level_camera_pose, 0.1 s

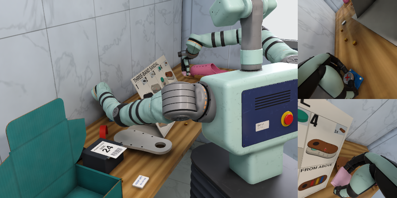R 183 499 1501, 0 100 0, -19 0 98, 41, tips 13 11 105, 19 65 105, 6 64 105. L -197 682 1351, 0 100 0, -19 0 -98, 11, tips 15 -22 91, 14 -55 92, 5 -37 57. Base. Camera 695, -1 40 92, 100 2 0
R546625625500600500481500598041t500500500i500500500m500500500 L451671588500600500481500402011t500500500i500500500m500500500 B500500500

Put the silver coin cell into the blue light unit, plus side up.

R546625625500600500481500598027t500510499i500496500m500494499 L451671588500600500481500402007t500497499i501504499
